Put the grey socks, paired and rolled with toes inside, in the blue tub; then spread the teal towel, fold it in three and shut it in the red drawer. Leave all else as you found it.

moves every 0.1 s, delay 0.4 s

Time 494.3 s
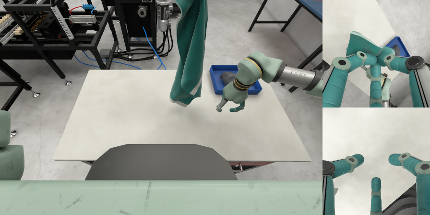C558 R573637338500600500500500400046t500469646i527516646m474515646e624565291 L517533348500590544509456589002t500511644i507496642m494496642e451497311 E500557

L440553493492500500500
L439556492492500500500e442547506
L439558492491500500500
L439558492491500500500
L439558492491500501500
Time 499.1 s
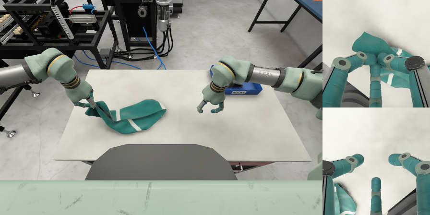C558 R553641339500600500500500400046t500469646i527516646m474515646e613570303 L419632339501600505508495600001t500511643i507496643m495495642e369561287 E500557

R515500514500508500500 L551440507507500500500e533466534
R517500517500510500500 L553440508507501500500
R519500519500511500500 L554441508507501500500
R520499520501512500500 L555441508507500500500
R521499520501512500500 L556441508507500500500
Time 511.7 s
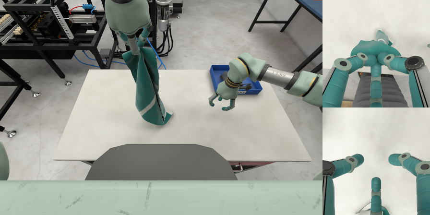C558 R571645348500600500459500409046t500469646i527516646m474515646e618572296 L479563340500595531580481557001t500511644i505495642m494496643e410514314 E500557

R497498499 L453552478492491498500
R494497500 L453552479493489498500
R491496501500499500500 L454553479494487499500
R487495501500497500500 L454554479494485499500
R484495502500496499500 L454554479494482499500
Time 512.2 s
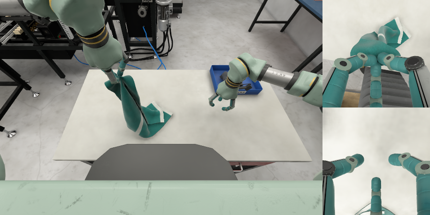C558 R571645348500600500459500409046t500469646i527516646m474515646e618572296 L461584332500598521574486566001t500511644i505495642m494496643e391530309 E500557

R482494502500496499500 L454555479495479498500
R479493503500495500500 L454556479495478498500
R478493503500495500500 L454556479496477498500
R478493503500495500500 L455556479496477499500
R478493503500495500500 L456555479496477499500
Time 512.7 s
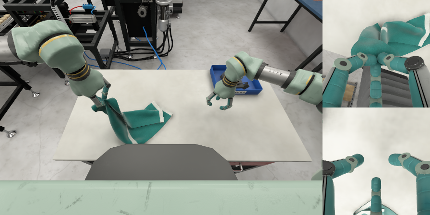C558 R569645348500600500461500408046t500469646i527516646m474515646e617572299 L444604325499599513562490578001t500511644i505495642m494496643e375545297 E500557

R479493503500495500500 L458553480496478499500
R481494503500496500500 L462546482496481499500
R485495502500497500500 L468539485497484499500
R489496502500497500500 L476529489498488500500
R493497501 L484520491499491500500
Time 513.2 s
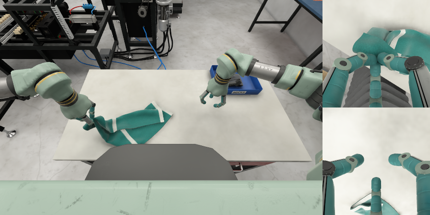C558 R560642350500600500467500405046t500469646i527516646m474515646e612572304 L424629316499600505532496595001t500511644i506496643m495495643e364558280 E500557

R496497500 L491511495499495500500
L496504497
L499500498500499500500
hold
hold
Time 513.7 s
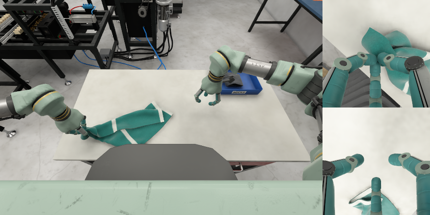C558 R554641352501600500472500404046t500469646i527516646m474515646e608571308 L412645311500600500511500599001t500511644i506496643m495495643e360563269 E500557

hold
hold
hold
R502500499 L503499500
hold
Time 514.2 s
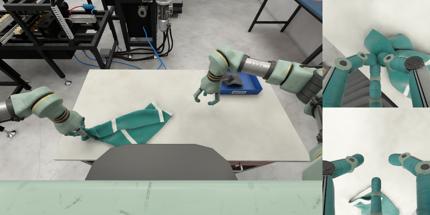C558 R553640352501600500473500404046t500469646i527516646m474515646e607571308 L410646310500600500508500600001t500511644i506496643m495495642e359563268 E500557

L503499500
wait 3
R493500498
R484501497
R467503494500499500500
R453504492500498500500
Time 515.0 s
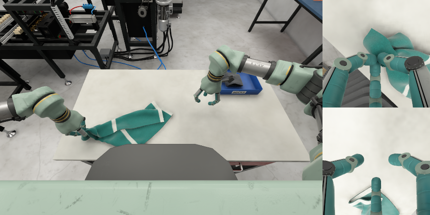C558 R553641352501600500473500404046t500469646i527516646m474515646e607571308 L411646311500600500508500600001t500511644i506496643m495495642e360563269 E500557

R441505491
R435506490501498500500
R432506489501498500500
R431506489 L501498499
R433506489500498501500
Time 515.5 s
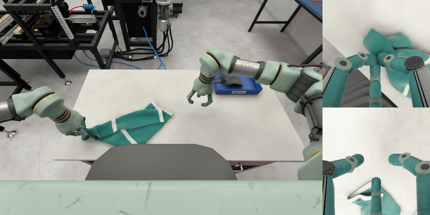C558 R542642350501600500474500404046t500469646i527516646m474515646e602573311 L411646311500600500508500600001t500511644i506496643m495495642e360563269 E500557

R437506490500498501500
R450505492
R463503493
R479501495
hold
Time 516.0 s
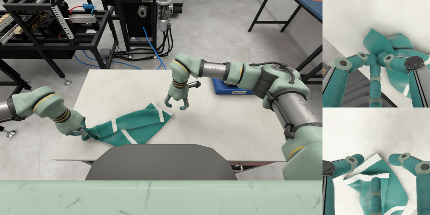C558 R515645347501600500476500403046t500469646i527516646m474515646e582577319 L411646310500600500508500600001t500511644i506496643m495495642e360563269 E500557

hold
hold
hold
hold
R501500499500504500500t500501500i498499500m502499500
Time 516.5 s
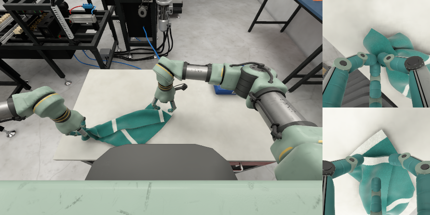C558 R503646345500600500477500403046t500469646i527516646m474515646e570579322 L412646311500600500508500600001t500511644i506496643m495495642e360563269 E500557

R502502499500510500500t500505499i493496498m506497498
R505505498500520500500t500501500i498499500m501499500
R507508497500529500500i501501501m499501501
R508510496500537500500t500498501i503502501
R508511496500541500500m498501501e503513494
R508512496500543500500e504512494
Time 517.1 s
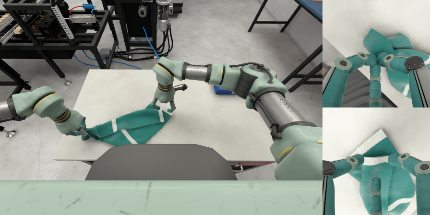C558 R503647345500600500473500404042t500470646i525514646m476514646e570580322 L412646311500600500508500600001t500511644i506496643m495495642e360563269 E500557

R508512496501543500500e505506496
R507514495501540500500e504509495
R506516496501535500500e502510495
R504520496500526501500e499511495
R502523497500518500500e496512495
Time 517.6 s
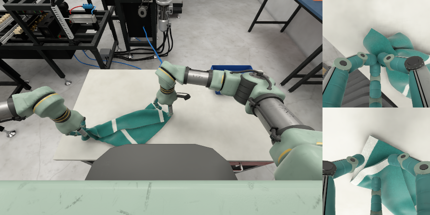C558 R506651344500600500432500427044t500470647i526515647m475515647e571585320 L411646311500600500508500600001t500511644i506496643m495495642e360563269 E500557

R500522497e495511496
R499518498
hold
R500504499
hold
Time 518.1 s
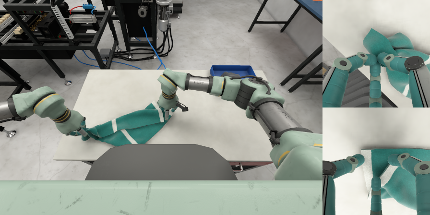C558 R507657343500600500407500462044t500470647i526515647m474515647e573589318 L411647311500600500508500600001t500511644i506496643m495495642e360563269 E500557

hold
hold
R501500499
R501502499
R501503499m499501500
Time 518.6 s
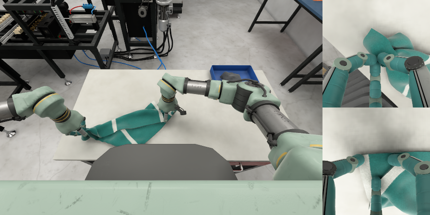C558 R507663343501600500405501468044t500470647i526515647m474515647e571591317 L412646311500600500508500600001t500511644i506496643m495495642e360563269 E500557

R501504499
Rt500504499i496497499m505497499
Rt500513496i485491494m516491494
Rt500521491i475486487m525485487
Rt500520491i476486487m524486486
Rt500509497i489494495m511494495
R501500498t500502501i498499501m503499501
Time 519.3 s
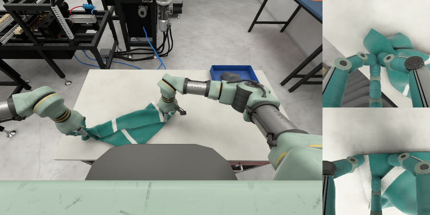C558 R507664343500600500405500467043t500470647i525515646m475514646e571592317 L411646311500600500508500600001t500511644i506496643m495495642e360563269 E500557

R502501498t500499502i501501503m499501503
R502502499t500498502i502501503m498501503
Rt500498502i502502503m497502503
R501503499t500497502i503502502
Ri504503503m496502503
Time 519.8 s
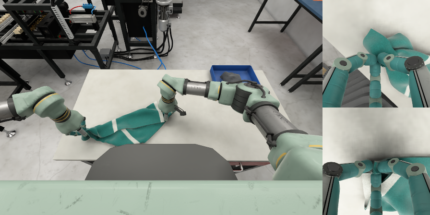C558 R507665343500600500405500467009t500485642i510506641m490505641e571592316 L412646311500600500508500600001t500511644i506496643m495495642e360563269 E500557

Rt500496503
R502503499i504503503m496502503
Rt500494503i506504503m493504503
R502503499t500492503i508505503m491505503
Rt500491503i508505503m491505503
R502503498t500491503i509506503m491505503
Rt500491502i508506503m491505503
R503503498t500492502i508506503m491505503
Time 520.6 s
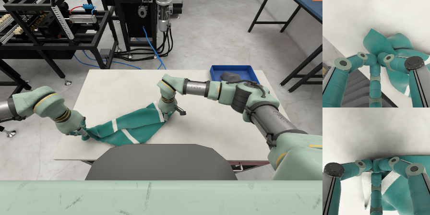C558 R507664343500600500405500467013t500484644i513507644m488507644e571592317 L411646311500600500508500600001t500511644i506496643m495495642e360563269 E500557

Rt500492501i508505502
Rt500502500i499499500m502499500
R502503498t500513496i486491494m514492494
Rt500523490i475485485m525485485
Rt500524488i472484481m527484481
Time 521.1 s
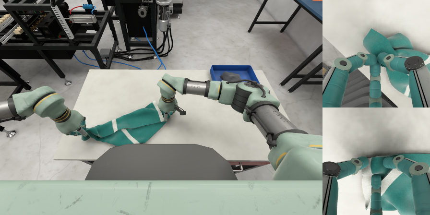C558 R507664343500600501405500467029t500476646i519511646m481511646e571592317 L412646311500600500508500600001t500511644i506496643m495495642e360563269 E500557

R501501499t500517491i479488485m521488486
R501501499t500515492i480489487m518490488
R501502499i481490488m517490489
Rt500513493i483490489m516491490
Rt500512494i485492491m514492492
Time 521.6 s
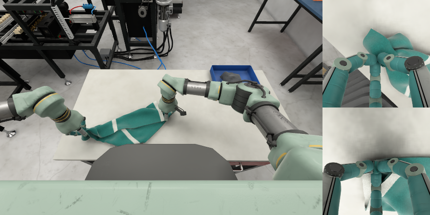C558 R507665343500600500405500467006t500487642i510505641m492505640e571592316 L412646311500600500508500600001t500511644i506496643m495495642e360563269 E500557

R502503499t500510495i486493492m512493493
Rt500516491i480489486m519490487
Rt500518490i478488484m520489485
R502502499m521488485
hold
R502503499
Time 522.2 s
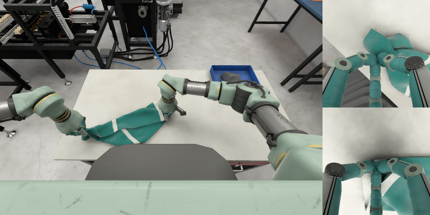C558 R507665343500600500405500467006t500488643i509505642m492505641e571592317 L411646311500600500508500600001t500511644i506496643m495495642e360563269 E500557

Ri478487484
hold
R502502499t500518490
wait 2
R502498499t500518489i477487483 L501496500
R502492499 L501492499
R502482499 L501486499
R502471499m521488484 L501481499
R504459500500501501500t500519489 L503475502
R507450501 L506469505
R513443505m522488484 L510463513
R519439508 L514458521
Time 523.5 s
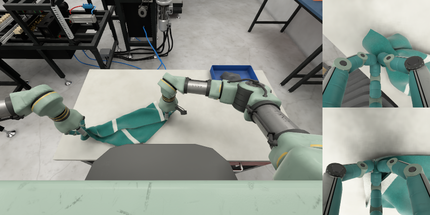C558 R507662343501600500405500467005t500488643i509505642m492504641e572591317 L412644311500600500508500600001t500511644i506496643m495495642e360563268 E500557

R527438512 L519456530
R534439516i476487482 L524454538e519484542
R541442519 L529454546
R546443521 L533454553
R549445523 L535454556
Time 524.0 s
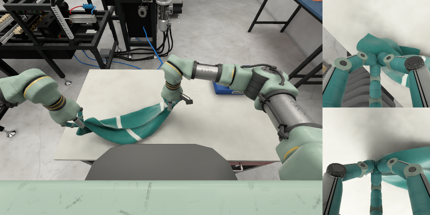C558 R512641345500600500405500468005t500488644i509505642m492504641e577580320 L414631316500600500508500600001t500511644i506496643m496495642e360559271 E500557

R551445523 L536454557
R551446524 L536453558
R551446523 L536454557
R548449522500501500500 L534456554
R544453520 L532460549
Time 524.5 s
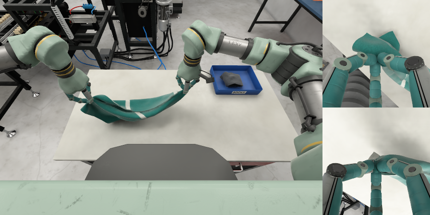C558 R528619353500600500405500468005t500488644i509505642m492504642e589563320 L426614335500600500508500600001t500511644i506496643m496495642e369552289 E500557

R537460516 L527465542
R530466513 L522471534
R523474509 L516478525
R516481506 L511484517
R509489503 L506491510
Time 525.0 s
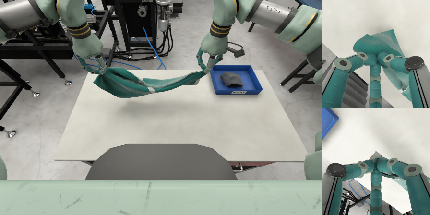C558 R547599362499600500405499469005t500488644i509505642m492504642e599548315 L439597357500600500508500600001t500511644i506496643m496495642e386542307 E500557

hold
hold
hold
hold
hold
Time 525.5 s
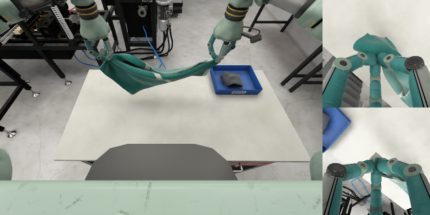C558 R555591366499600500405499469005t500488644i509505642m492504642e601541313 L445590367500600500508500600001t500511644i506496643m496495642e397537314 E500557

hold
L499499498
R499498498
hold
L499499498
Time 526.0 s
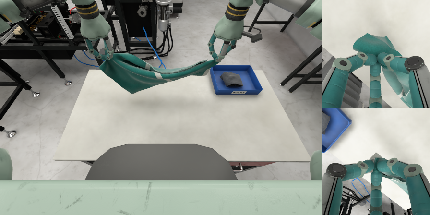C558 R555591366500600500405500469005t500488644i509505642m492504642e601540313 L445590367500600500508500600001t500511644i506496643m496495642e398536314 E500557

hold
hold
hold
L500498498
hold
hold
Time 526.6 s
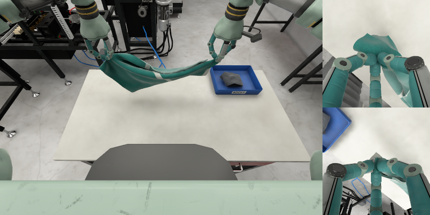C558 R555590366500600500405500469005t500488644i509505642m492504642e601540313 L444590367500600500508500600001t500511644i506496643m496495642e397536314 E500557

hold
hold
hold
hold
hold
